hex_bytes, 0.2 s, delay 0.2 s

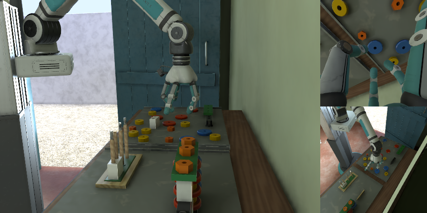R 67 230 998, -1 100 0, 99 1 -15, 48, tips 0 -32 146, 110 -36 131, 19 26 146, -18 26 147, -113 -37 129. Base. Camera 358, -1 22 98, 100 3 0

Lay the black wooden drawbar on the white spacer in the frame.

A228F6880800800800B34800800800800800800800800800800800800800800800800800800
